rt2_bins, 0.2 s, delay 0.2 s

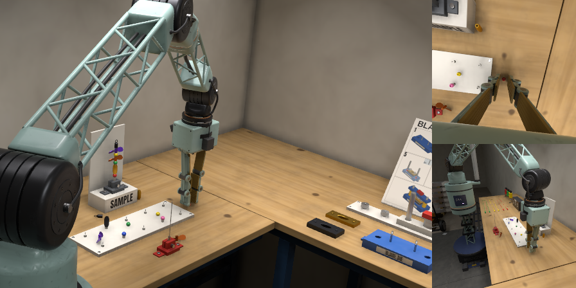R 939 432 34, 0 1 -100, 100 0 0, 24. Base. Camera -582 -853 940, 74 58 -34, 64 -76 9

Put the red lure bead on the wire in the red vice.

0 128 128 127 128 128 128 221 128 128 128
